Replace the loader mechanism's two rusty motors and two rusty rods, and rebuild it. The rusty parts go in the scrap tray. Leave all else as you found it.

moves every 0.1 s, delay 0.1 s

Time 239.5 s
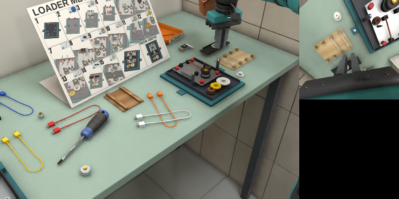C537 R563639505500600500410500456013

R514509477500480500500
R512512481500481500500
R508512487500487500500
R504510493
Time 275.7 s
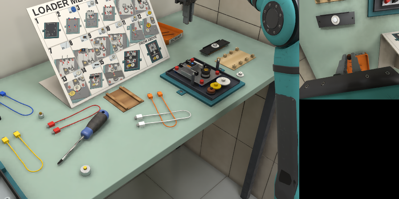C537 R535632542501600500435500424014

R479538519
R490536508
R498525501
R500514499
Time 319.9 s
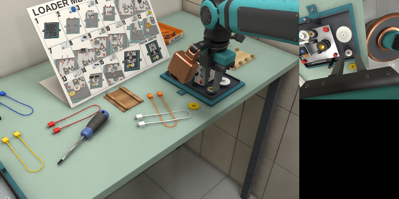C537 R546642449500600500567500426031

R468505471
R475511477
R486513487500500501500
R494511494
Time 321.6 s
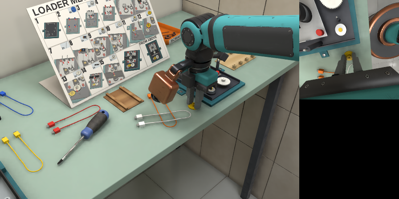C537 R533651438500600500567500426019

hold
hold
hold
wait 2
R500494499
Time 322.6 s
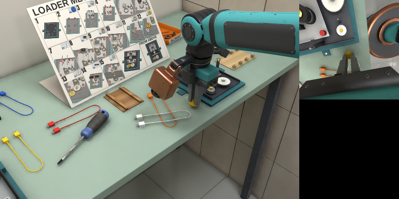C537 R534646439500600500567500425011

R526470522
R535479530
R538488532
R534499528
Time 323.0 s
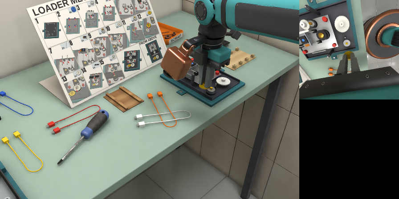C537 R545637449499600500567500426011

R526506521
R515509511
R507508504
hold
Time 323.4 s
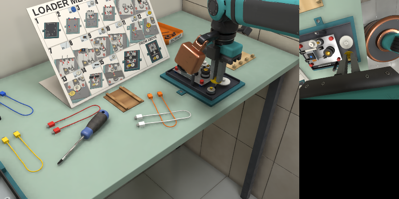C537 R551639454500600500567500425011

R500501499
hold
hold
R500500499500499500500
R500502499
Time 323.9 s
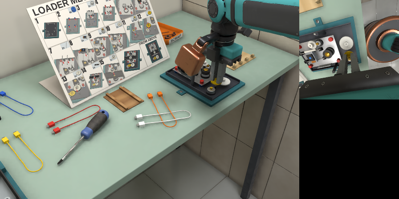C537 R551640454500600500567500425011

R500505499
R500507499
R500508499
R500508499
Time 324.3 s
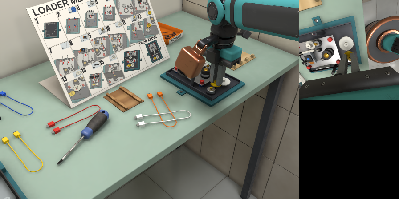C537 R551642454500600500567500426011

R500506499
hold
hold
R500500499500500500514
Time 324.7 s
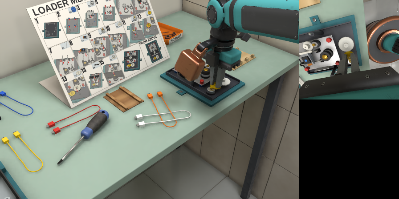C537 R551644454500600500567500426011

R500500499500500500508
hold
hold
hold
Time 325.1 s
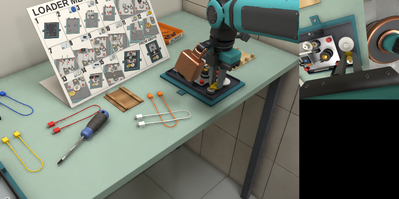C537 R551644454500600500567500426019

hold
R501491500
R501482504
R503474518
R506474533500500500530
R509478549
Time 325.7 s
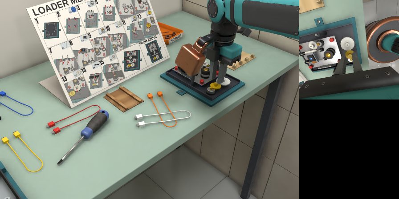C537 R552638458500600500567500426019

R510484557
R511490561
R511493561
R511496562
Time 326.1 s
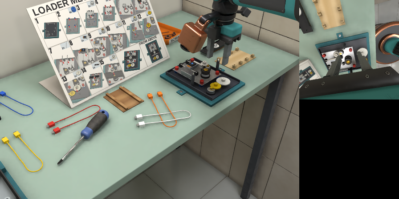C537 R555633476500600499567500426049

R511498562
R511502562
R511504562501501500500
R511509561
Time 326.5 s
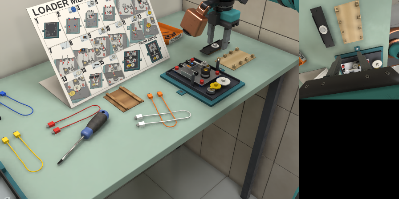C537 R559633502500600499567500426049

R511513558
R509519548
R507521535
R504519519
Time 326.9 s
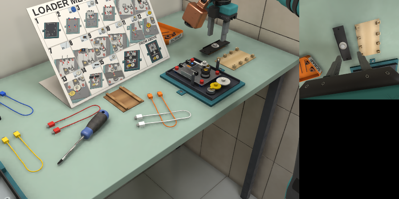C537 R562638522500600499567500426049

R502513507
R501506500
hold
hold
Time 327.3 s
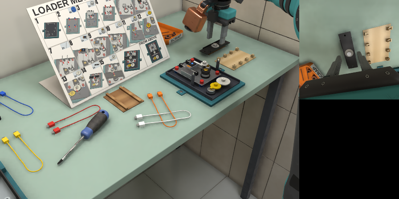C537 R562643525500600500567500426049

hold
R500503499
R501507499
R501510499500500499500
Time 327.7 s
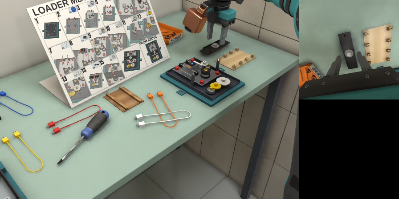C537 R562645525500600500567500426049

R501510499
R500510499
R501510499
R501507499
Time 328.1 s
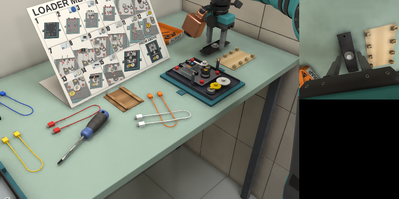C537 R562648525501600500567500426049

hold
hold
R501498499500500501460
R501498499500500501460
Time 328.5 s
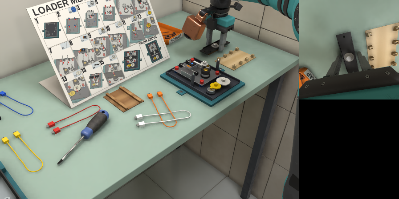C537 R562650525501600500567500426048

R501499499500500500462
hold
hold
hold
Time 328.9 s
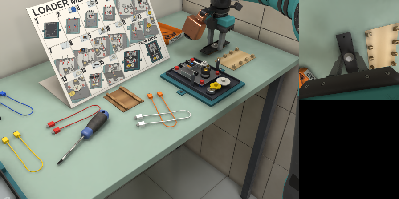C537 R562650525501600500567499426037

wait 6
R501494498
R501488498
R500478496
R499470492
R494464479
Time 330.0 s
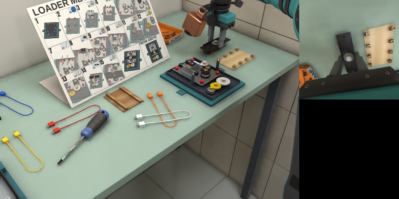C537 R562644524501600500567500426037

R490462464
R486467452
R484474446
R483483444
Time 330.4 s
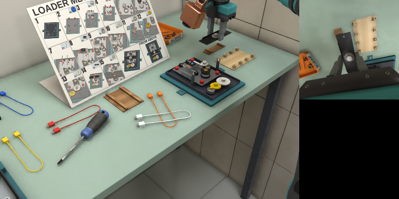C537 R559633512501600500567500426037

R483487442
R483492441
R483495441
R482499441
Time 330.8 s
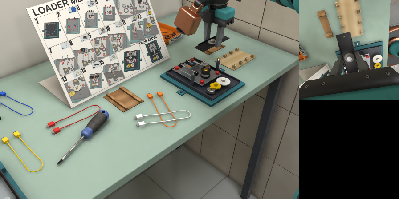C537 R552629491501600500567500426037

R483503443
R486509453
R490512465
R494512481
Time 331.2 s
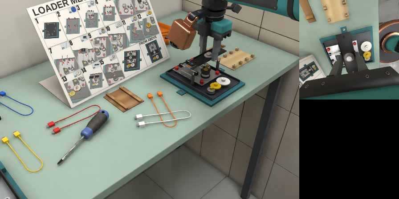C537 R547631472501600500567500426037

R498508491
R500504497
hold
hold
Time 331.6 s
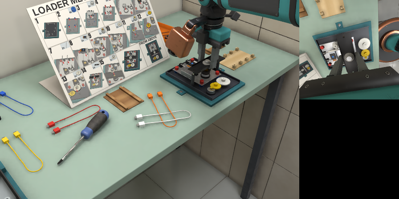C537 R546634469501600500567499426037

hold
R500500500
R500502500500499501500
R500504500
R500505499
R500506499
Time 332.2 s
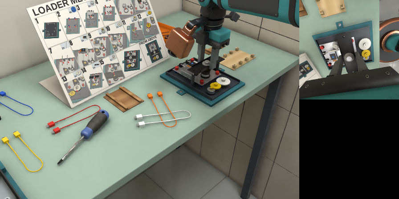C537 R545636469500600500567500426037

R500506499
R500504499
hold
hold
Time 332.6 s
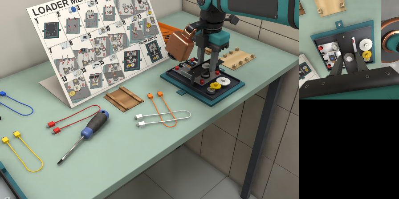C537 R545638469500600500567500426037

R500500499500500500514
R500500499500500500512
hold
hold
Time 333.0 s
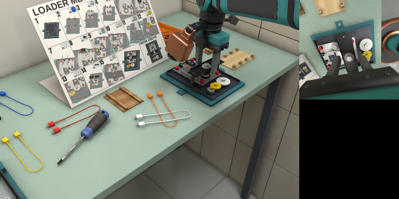C537 R545638469500600500567500426051

hold
hold
R501488499
R501475498
R503456497
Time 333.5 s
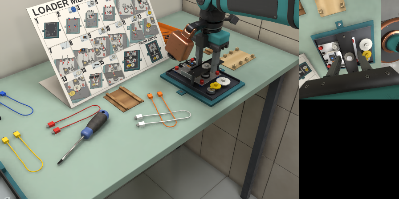C537 R545636469500600500567500426049

R505445494500500501540
R511441488500500500540
R516446481500500500540
R518465479500500500540
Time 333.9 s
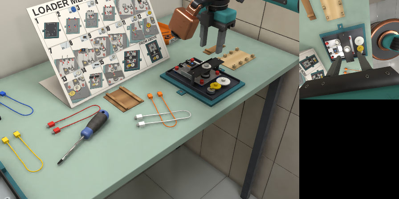C537 R548615466500600500567500426049

R517485481500500500540
R511498488500500500540
hold
hold
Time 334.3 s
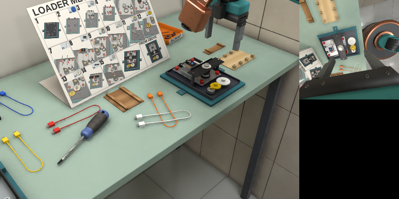C537 R553612461499600500567501426109

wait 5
R500499498
hold
hold
R500499499
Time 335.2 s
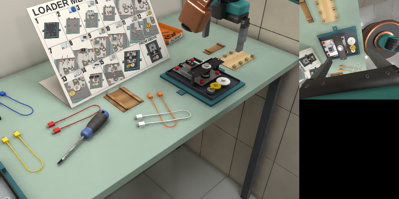C537 R553612461500600500567500426110

hold
hold
hold
hold
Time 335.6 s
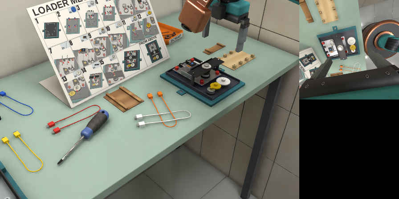C537 R553612461500600500567500426110

hold
hold
hold
hold
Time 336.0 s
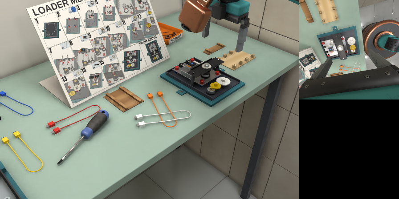C537 R553612461500600500567500426110

done
